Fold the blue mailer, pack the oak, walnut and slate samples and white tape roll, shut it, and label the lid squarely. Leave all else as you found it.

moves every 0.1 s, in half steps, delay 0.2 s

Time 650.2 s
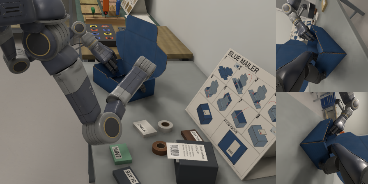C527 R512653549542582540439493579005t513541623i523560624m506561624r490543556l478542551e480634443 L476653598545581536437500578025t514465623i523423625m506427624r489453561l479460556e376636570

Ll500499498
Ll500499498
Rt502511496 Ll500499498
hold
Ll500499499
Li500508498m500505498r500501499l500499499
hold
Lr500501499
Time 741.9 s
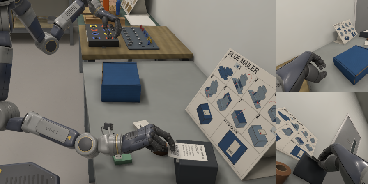C527 R530643437588547496547412499000t516542624i523553625m508553626r490541557l478541551e399638459 L476621630519587455404525510009t515465624i524441625m506441625r490460566l479461559e395634623

R484462501
R477454501
R479450500m501490494
R482446502
R484438503501500504500
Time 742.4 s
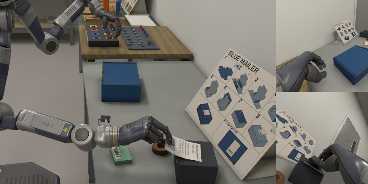C527 R527635437588547496547412498000t515542624i523554625m504551625r490543556l478542551e395637456 L476621630519587455404526510009t515465624i524441625m506441625r490460566l479461559e395634623

R486430509501500510500t499516493m497491495
R482438537500498515500
R474456571499496517500
R469476594499496517500
R468488603500496515500
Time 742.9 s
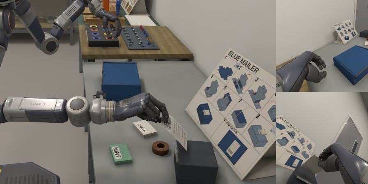C527 R522620443584554497554416499000t515542624i523554625m505551625r490543556l478542551e389626442 L476621629519588455404525510009t515465624i524441625m506441625r490460566l479461559e395634623

R467490607500496515500 L504500494504506499500
R467490607499496515500 L510500486508512499500
R468492605499496515500e539472479 L514502479512518498500
R470492604501494516500e552476485 L517502476515520500500
R468490605501494516500t499516494e563486494 L521502472515522500500
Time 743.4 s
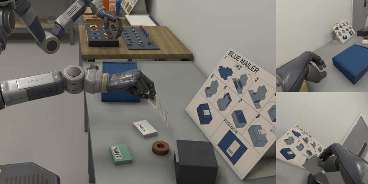C527 R514617471575566500566425501000t515542624i523554625m505551625r490543556l478542551e389616432 L477621628516589458405525517009t515465624i524441625m506441625r490460566l479461559e396633624

R468490605499496515500e574496508 L521502472515522500500
R468490605499496515500e584502519 L518502471515524500500
R468490605500496515500e592508532 L518500471515524500500
R468494605499496511500e592516546 L519502473515522500500
R466496605500498506500e588522560 L519502473515522500500
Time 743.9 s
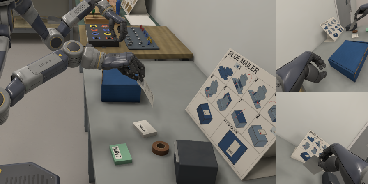C527 R506616497566575503575434504000t515542624i523554625m505551625r490543556l478542551e406613432 L482622621509594467410522538009t515465624i524441625m506441625r490460566l479461559e402629625

R466498605502498499500e576528572 L519502473515522500500
R466502605504498492500e561534579 L518500471515522500500
R468508605505500484500t498516494i499494498m501490495e548536585 L518500471515522500500
R466510605505500477500e539534588 L518502471515522500500
R466510605505500475500e531530591 L519502473515522500500
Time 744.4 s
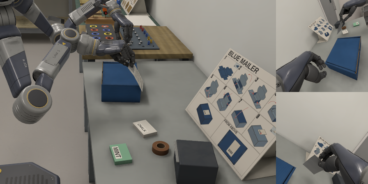C527 R497615529565576506576435505000t515542624i523554625m505551625r490543556l478542551e428620449 L488623613503598481422514560009t515465624i524441625m506441625r490460566l479461559e409624627

R466510605505500475500e528526594 L518502471515524500500
R466512605506500473500e524520595 L518502471515522500500
R466512603506500473500e522512596 L518502471513522500500
R470508589505500477500e517504585 L515500476512518498500
R478506568505500484500e511500566 L510500480510514499500
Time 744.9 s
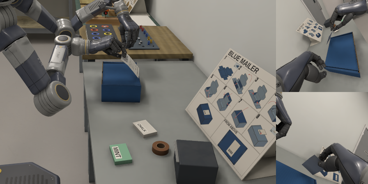C527 R490618554579561508561421501000t516542625i523554625m509551625r490543556l478542551e437628474 L493624607500600493435505576009t515465624i524441625m506441625r490460566l479461559e416617626

R487504538503500491500 L505500488506508498500
L500498494502504499500
R497498499 L497498499
hold
hold
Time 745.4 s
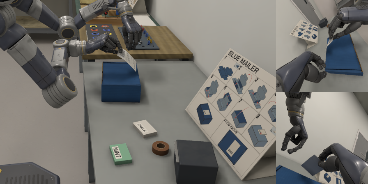C527 R486619570586550509550413498000t516541625i523554625m508551625r490543556l478542551e439629488 L496625603500600500444500583009t515465624i524441625m506441625r490460566l479461559e420614625

Ri499495498m497490494
R499500498
R499500496
R499500496
hold
hold
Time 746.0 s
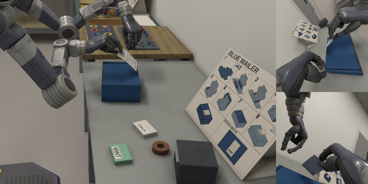C527 R486619570586550509550414498000t516541625i523554625m509550625r490543556l478542551e439629488 L496625603500600500444500583009t515465624i524441625m506441625r490460566l479461559e420614625

R497504499492496501500m497489493
R496506501485494499500
R496508501480492498500
R496508501479492498500
R497508499479492498500
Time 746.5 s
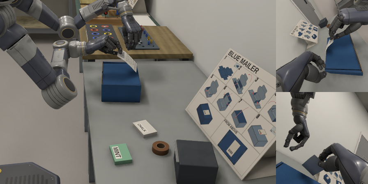C527 R485620570586550508550413506000t515541625i523554625m508550625r490543556l478542551e439628487 L496625603500600500444500583009t515465624i524441625m506441625r490460566l479461559e420614625

R497506499482492497500
R497504499
hold
R498500501498500501500
hold
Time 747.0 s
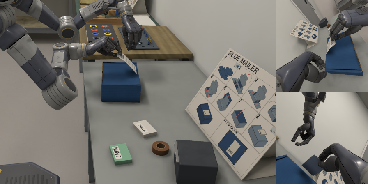C527 R485622570586550506548415521000t515541625i523554625m508550625r490543556l478542551e441627483 L496625603500600500444500583009t515465624i524441625m506441625r490460566l479461559e420614625

hold
R493510498
R487522498
R482528497501500502500e494506500
R482528497 L498500494
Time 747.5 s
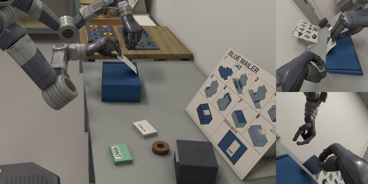C527 R485623570586550506548415522000t515541625i523554625m508550625r490543556l478542551e440627483 L496625603500600500444500583009t515465624i524441625m506441625r490460566l479461559e420614625

R482526497501500504500 L501504477500504500500
R482528497499500504500 L504508455500510500500
R485530499499500504500 L507510437500512500500
R489530497500500506500 L508512426500514500500
R489528497499500509500 L509514422500516500500
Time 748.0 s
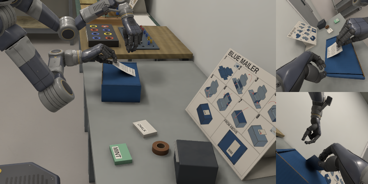C527 R480632570585553506550416522000t515541625i523554625m508550625r490543556l478542551e438629483 L497626597500600500448500585009t515465624i524441625m506441625r490460566l479461559e421614623

R491524497499500509500 L507518424499514498500
R494514500 L507528431499510498500
L503540438500506500500
L501540451500504500500
L501536464
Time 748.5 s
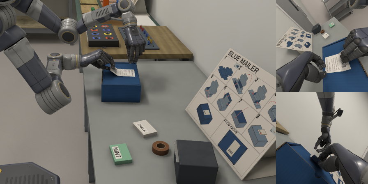C527 R478638569582557505555420522000t515541625i523554625m508550625r490543556l478542551e435631483 L500632577500600500458500591009t515465624i524441625m506441625r490460566l479461559e424614615

L500522481
hold
hold
hold
hold
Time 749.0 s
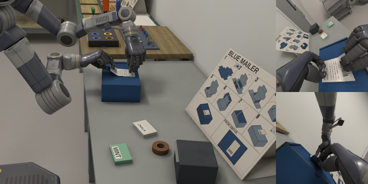C527 R478638569582558505555420522000t515541625i523554625m508550625r490543556l478542551e435631483 L500639571500600500459500591009t515465624i524441625m506441625r490460566l479461559e424617611

hold
R496498499 L496498501
hold
hold
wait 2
R498496501t498512496i500496499m497491495 L498504501
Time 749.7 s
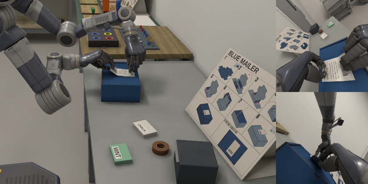C527 R478638569582557505555420523000t515541625i523554625m508550625r490543556l478542551e435631483 L500639571500600500459500591009t515465624i524441625m506441625r490460566l479461559e423617611

R498494501t499504499i500499500m499497499 L498512501
R498494501t500499500i500501500m501501500 L497514499
R498494501t500498500i500502500m501502500 L496512499
R497494499t500497500i500504500m501503500 L496512499
R499494498t500496500i500505500m501504500 L496510499t501497499m500501500
Rt499490499i501510500m501511500r500498504l501498503 L496502499t501493498i499503499m500503499r500500498l500499498
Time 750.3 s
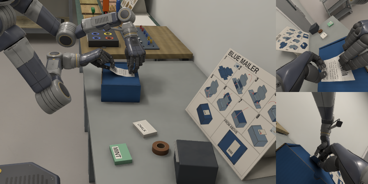C527 R478637570582557505555420522000t516540625i523555626m508552625r490543556l478542551e435631483 L500640571500600500459500591009t515465624i524441625m506442625r490460566l479461559e423617611

Rt499489499i500506500m499510500r500499503l500499503 L491492499t501491498r500500497l501500497
Rt499490498r500498507l500499504 L479490498t501493498i499503499m500503499l501499497
Rt499494499m498502501r500500504l500499502 L466496498t499505502i501498501m500498501r500500502l500500502
Rm498500500r500500504l501498504 L470508497r500500502l500500502
R496498499t499500500r500500502 L487516498t499507502
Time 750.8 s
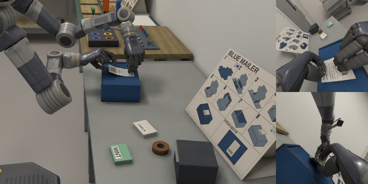C527 R478637569582558505555420523020t515528624i524564626m508563625r490541560l478541554e435631483 L498639571500600500459500591000t516457622i523444624m506444624r490460564l479461557e422618611

R487500500r500500502l501499503 L498512501l500500501
R477500499t500502501r500500502 Lm500499501
R468498498t500502501l500500502e497502505 Lt500503501i500499501m500498501
R464496499t500502501r500499501 Lt498502501
R466498498t501502500 Lt497502500
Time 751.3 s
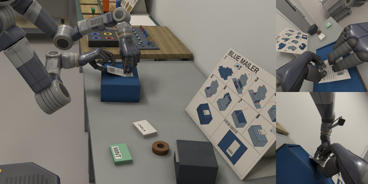C527 R476637569582557505555420522021t515527624i524563626m506563625r490541565l479539559e434632483 L494640570500600499459500591006t517463624i524442625m506443624r490460566l479461559e419621611

R467496496501500502500t500502500 Lt496502500i500498500m500498501
R474488485505504509500 Lm500498501
R481480474510508518500t500501499 L498510501t496502501i500497501
R488472462512512524500 L498500501i500497501
R490468451513512527500 L496492501
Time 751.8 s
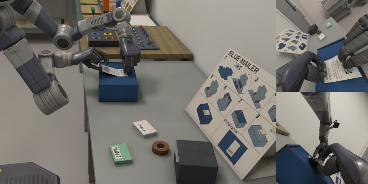C527 R469636568580559505557421521018t515530625i524563626m506563625r490540566l478539560e433633483 L494640570500600499459501591007t516464624i524442625m506442625r490460566l479461560e419621611

R500466435509508529500 L481492500t498502500
R511468423506502525500e497488438 L465496496t501500500i500501500m500501500
R519474414503496522500e502472415 L472510496t502499500
R522478411498492520500t500500501e497460398 L487518498t502499500
R524480410495490518500e485452394
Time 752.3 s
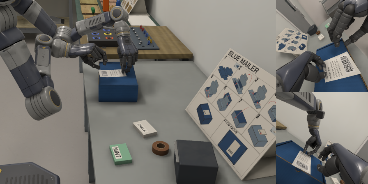C527 R468629553564576506576435509018t515531624i524563626m506563625r490540566l478539560e429634474 L491639570500600500459500591011t513466625i524440626m506440626r490460566l479461560e417623612

R525480412497490518500e472446393
R523480415497492518500e463444396 L497502499t502498499i500501499
R523480415497492516500e452438402 L494494500
R520482424497492516500 L479492498
R512484439498492513500 L464496499
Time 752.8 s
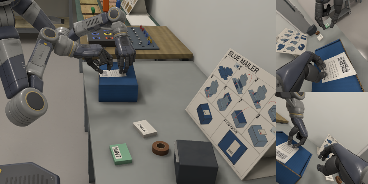C527 R474623529549586509585450517018t515531625i524563625m506563625r490540566l478539560e423620446 L489640570500600500459500591009t514466625i524441626m506442625r490460566l479461560e416624612

R504490467 L470508499t500501501
L487518500
L499514503t500501500
L499510503m500499500
L497502503
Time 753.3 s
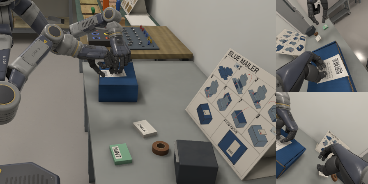C527 R477620516541590510588457522018t515531625i524563625m506563625r490540566l478539560e413610432 L484640569501600500459501591008t515465624i524442625m506442625r490460566l479461560e412628612

L492492502
L477492501
L463496497
L470508499
L487516500
